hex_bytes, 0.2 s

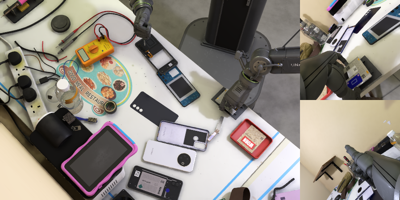R -15 1154 705, 71 -11 -70, -71 -15 -69, 0, tips 59 78 67, 19 36 49, 5 34 43, -10 34 39, -23 30 41. L 228 1363 565, 1 100 1, 71 -1 71, 39, tips 12 -4 98, 13 -74 98, 5 -38 53, -9 -35 47, -18 -34 43. Base. Camera 1380, -3 92 39, 100 3 0

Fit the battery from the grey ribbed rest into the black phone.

800800800800800800FFF8008008008008008008008008008008008008008008007F88097AD800800800B37800800800800800800800800800800800800800800800800800800
